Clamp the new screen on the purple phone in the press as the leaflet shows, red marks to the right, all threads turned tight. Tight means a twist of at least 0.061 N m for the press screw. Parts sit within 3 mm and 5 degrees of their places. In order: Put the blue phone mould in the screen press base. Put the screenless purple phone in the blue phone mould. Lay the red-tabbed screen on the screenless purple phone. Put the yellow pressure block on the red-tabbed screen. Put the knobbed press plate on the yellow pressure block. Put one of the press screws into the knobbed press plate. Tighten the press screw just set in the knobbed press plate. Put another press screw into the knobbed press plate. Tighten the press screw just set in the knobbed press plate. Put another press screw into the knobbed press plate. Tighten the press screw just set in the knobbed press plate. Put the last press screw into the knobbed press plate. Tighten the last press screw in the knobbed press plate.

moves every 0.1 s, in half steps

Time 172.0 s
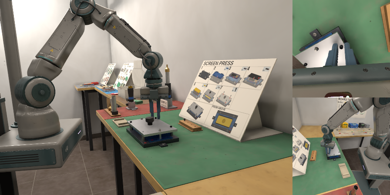C509 R506558483499600500600501504014e439444500

R500498500500384500500
R500500500500384500500e502488466
R500500500500384500500
R500498500500384500500
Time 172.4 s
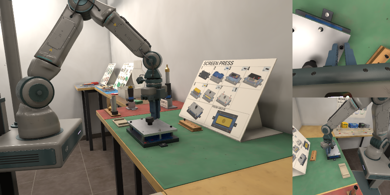C509 R506558483500600499561501579014e440441492

R502498499500384500500
R500500500500384500500
R500500500500384500500
R500498500500384500500
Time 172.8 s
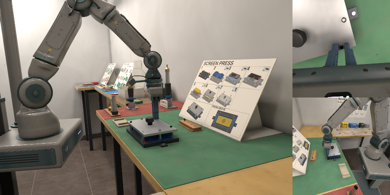C509 R506558483500600499478501597014e441439484

R500500500500384500500
R500500500500386500500e503498476
R499500498500386500500
R500498500500384500500
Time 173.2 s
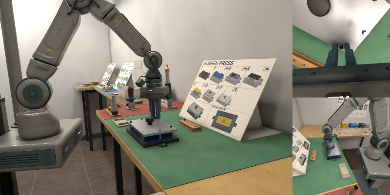C509 R506558483500600499417500555014e442438478

R500498500500384500500
R500500500500384500500
R500500500500384500500
R500500500500384500500
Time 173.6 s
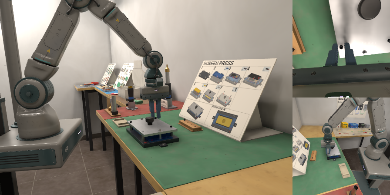C509 R506557483500600500408500460014e443438471

R500500500500384500500
R499500498500386500500e504502478
R499500498500400500500
R500500500500418500500
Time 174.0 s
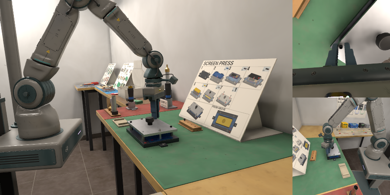C509 R506557483500600499464499407014e444439466

R500500500500452500500
R500500500500484500500
hold
hold
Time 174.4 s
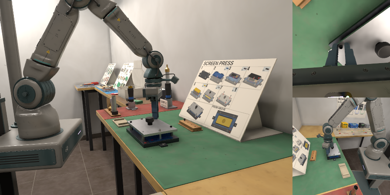C509 R506558483500600499478499403014e444439464

R500500500500534500486
R500500500500570500500
R500500497500596500500
R499500498500610500500
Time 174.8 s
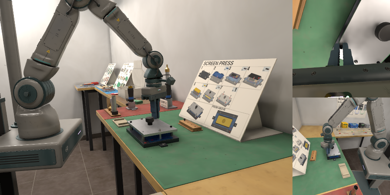C509 R506558483500600500437500422007e444439467

R499500498500616500500
R500500500500616500500
R500500500500616500500
R500500500500616500500e496500535
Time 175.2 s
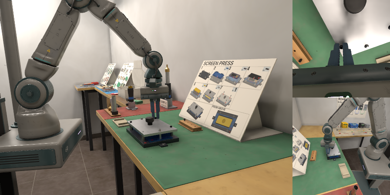C509 R506558483500600500400500498007e442438473

R500500500501616502500
R500500500501616502500
R500500500498616501500
R499500498498616501500
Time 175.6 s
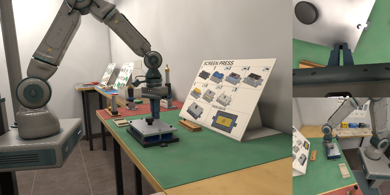C509 R506558483500600499443500582007e442439480

R500500500500616500500
R500500500500616500500
R500500500500614500500e494508536
R500500500500614500500
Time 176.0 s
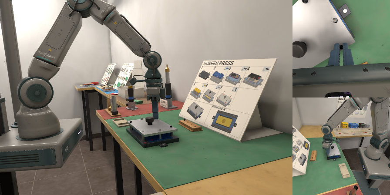C509 R506558483500600499527501596007e441440487

R500500500500616500500
R500500500500616500500
R500500500500616500500
R500500500500616500500e497514542
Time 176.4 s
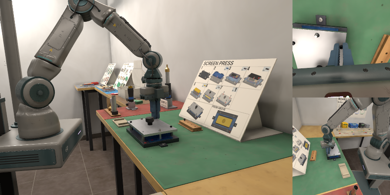C509 R506558483500600500591500541007e440442494

R500500500500616500500
R500500500500616500500
R500502500500616500500
R500502500500612500500
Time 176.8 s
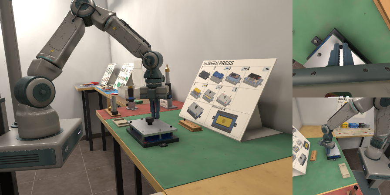C509 R506558483500600500594500465007e439445503

R500502500500600500500e497524545
R500502500500582500500
R500502500498548501500
hold
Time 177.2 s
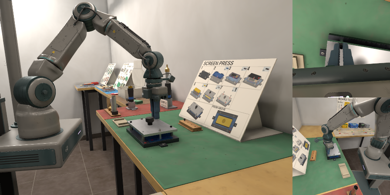C509 R506557483499600499558500418007e439449511

R500502500500502500500
hold
R500502500500494500510
R500502500500466500507
R502500499500432500500
